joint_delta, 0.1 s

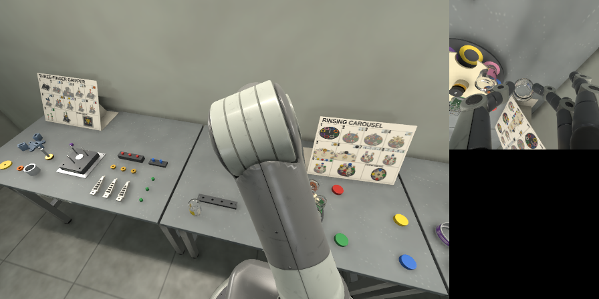R joints -59 34 -48 108 9 44 -34, 609 143 201, 25 -14 -96, 88 45 16, 34, tips 0 -30 175, 30 96 176, 0 27 178, -30 95 176. Torso joints 747. Base. Camera 16 177 854, 64 17 -75, 25 -97 0

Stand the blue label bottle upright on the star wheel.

R633456561489544589390485t500520493i500498501m500468486r500499500
